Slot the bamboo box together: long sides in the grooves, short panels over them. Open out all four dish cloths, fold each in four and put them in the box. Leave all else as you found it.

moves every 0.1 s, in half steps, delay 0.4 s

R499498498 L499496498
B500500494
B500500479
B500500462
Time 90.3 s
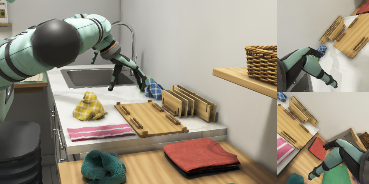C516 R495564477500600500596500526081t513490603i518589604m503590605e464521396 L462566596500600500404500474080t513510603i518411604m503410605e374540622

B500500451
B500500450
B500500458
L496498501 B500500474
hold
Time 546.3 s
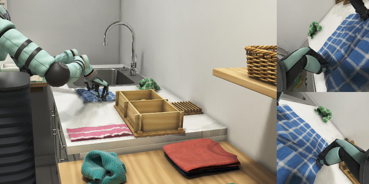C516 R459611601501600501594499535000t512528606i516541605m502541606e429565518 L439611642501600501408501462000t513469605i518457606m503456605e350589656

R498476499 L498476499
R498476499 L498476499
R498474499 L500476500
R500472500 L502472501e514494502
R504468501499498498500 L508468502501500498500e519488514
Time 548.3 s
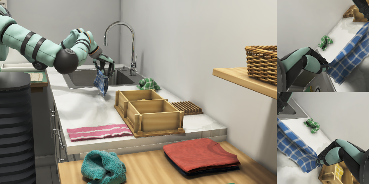C516 R467582603507600503593493535000t512528606i516541605m502541606e437552520 L452582646507600503406508468000t513469605i519457606m503457605e367579660

R513476504501504496500 L519478508501502498500
R510482503 L513482504501504498500
R504490501 L506488502501502498500
hold
hold
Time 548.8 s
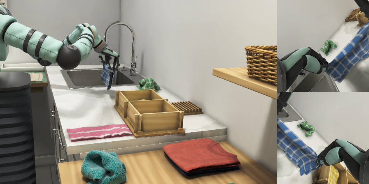C516 R473575605510599503594490532000t512528606i516541605m502541606e438548522 L459575648509600503405510471000t513469605i519457606m503457605e373573661

hold
hold
hold
hold
hold
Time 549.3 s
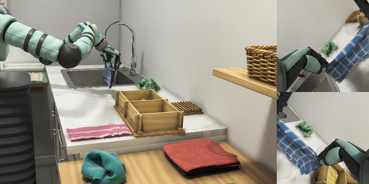C516 R474574605510599504594489531000t512528606i516541605m502541606e439548523 L460574649510599503405511472000t513469605i519457606m503457605e374572661

hold
hold
hold
R498504499501500498500 L500504500501500498500
R500512500502502494500 L502512501502502494500
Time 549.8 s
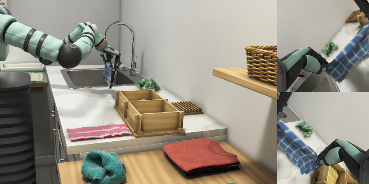C516 R474574605510599504594489531000t512528606i516541605m502541606e439548523 L460574649510599503405511472000t513469605i519457606m503457605e374572662

R502520501502502492500 L504520501502502492500
R504526501503502490500 L504526501503502490500
R500528500503502488500e493514494 L501528502503502488500
R494526498503502488500 L498526501503502488500
R485522495505502491500 L487522496503502490500
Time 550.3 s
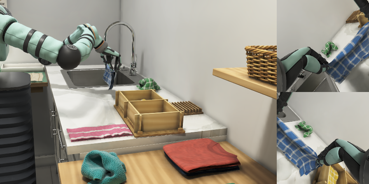C516 R475577605514599504594486530000t512528606i516541605m502541606e438550522 L461577649513599504405514473000t513469605i519457606m503457605e372574663

R475516493504500493500 L477516493502502492500e470514510
R469514491502500492500 L471514492500500492500e468516509
R467512490502502492500 L470514489500500492500
R467514490502502492500 L469514491502502492500
R467514490502502492500 L469514491502502492500
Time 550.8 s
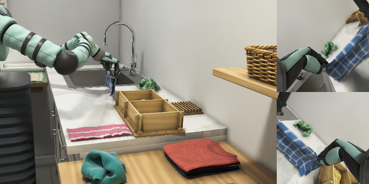C516 R473585604523597507593476528000t512528606i516541605m502541606e435555520 L460585649523597507406524475000t513469605i519457606m503457605e365578665

R469516491502500492500 L471516492502502492500
R469518491502500492500 L471518492502500492500
R469522491502500492500e488518492 L469522491502500492500
R470524489502500492500e488516492 L469524491502500492500
R472524490503500490500e484520491 L471524492503500490500
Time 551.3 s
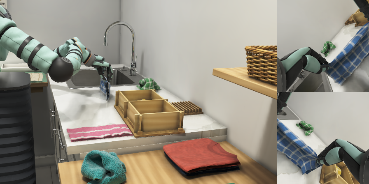C516 R464589602530595509591469527000t512528606i516541605m502541606e431561517 L452589646530595508408531476000t513469605i519457606m503457605e355583667

R471524492503500490500e483520493 L471524492503500490500
R471526492503500490500e483520493 L469526491502500492500
R471526492503500490500e483520495 L471526492502500492500
R469526491502500492500e483520495 L471526492503500490500
R471524492503500490500e483520495 L471524492503500490500
